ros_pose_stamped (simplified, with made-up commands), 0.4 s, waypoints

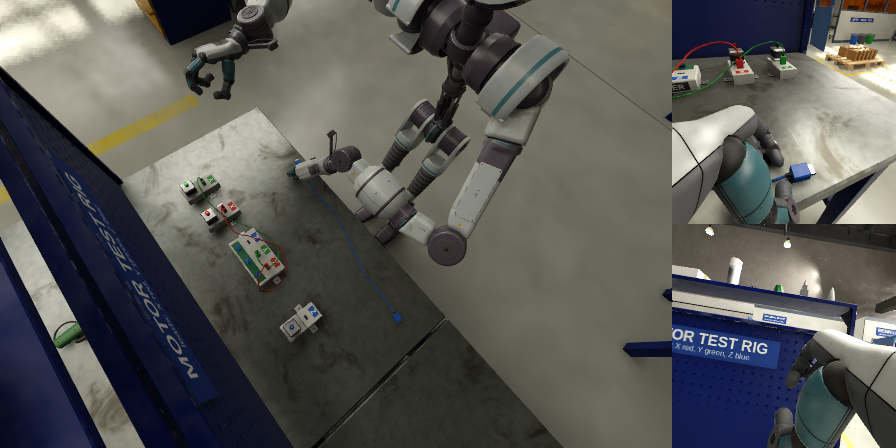R 697 -340 1264, 65 38 -65, 74 -17 65, 17, tips 24 32 133, 25 85 135, 8 54 93. L 481 -208 860, -13 -53 -84, -99 15 6, 11, tips 24 -36 133, 26 -80 135, 9 -55 93. Base. Camera 887 359 1969, -30 -25 -92, -77 64 8
right_pose: {position: {x: 0.6967, y: -0.3402, z: 1.2639}, orientation: {x: 0.651, y: 0.635, z: 0.403, w: 0.102}}
right_gripper: {position: 0.0173}
right_thumb: {thumb_x: 0.0240, thumb_y: 0.0317, thumb_z: 0.1330}
right_index: {index_x: 0.0253, index_y: 0.0849, index_z: 0.1351}
right_middle: {middle_x: 0.0085, middle_y: 0.0539, middle_z: 0.0928}
left_pose: {position: {x: 0.4814, y: -0.2081, z: 0.8599}, orientation: {x: 0.629, y: -0.723, z: 0.164, w: 0.235}}
left_gripper: {position: 0.0107}
left_thumb: {thumb_x: 0.0245, thumb_y: -0.0361, thumb_z: 0.1331}
left_index: {index_x: 0.0262, index_y: -0.0798, index_z: 0.1347}
left_middle: {middle_x: 0.0086, middle_y: -0.0545, middle_z: 0.0930}
base: {forward: 0.0000, left: 0.0000, turn_left: 0.000}

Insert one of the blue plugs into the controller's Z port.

right_pose: {position: {x: 0.6964, y: -0.3408, z: 1.2638}, orientation: {x: 0.650, y: 0.637, z: 0.401, w: 0.106}}
right_gripper: {position: 0.0172}
right_thumb: {thumb_x: 0.0242, thumb_y: 0.0320, thumb_z: 0.1329}
right_index: {index_x: 0.0248, index_y: 0.0847, index_z: 0.1352}
right_middle: {middle_x: 0.0085, middle_y: 0.0540, middle_z: 0.0930}
left_pose: {position: {x: 0.4801, y: -0.2082, z: 0.8574}, orientation: {x: 0.630, y: -0.722, z: 0.161, w: 0.236}}
left_gripper: {position: 0.0038}
left_thumb: {thumb_x: 0.0239, thumb_y: -0.0401, thumb_z: 0.1331}
left_index: {index_x: 0.0269, index_y: -0.0730, index_z: 0.1354}
left_middle: {middle_x: 0.0084, middle_y: -0.0544, middle_z: 0.0923}
base: {forward: -0.0006, left: -0.0001, turn_left: 0.000}
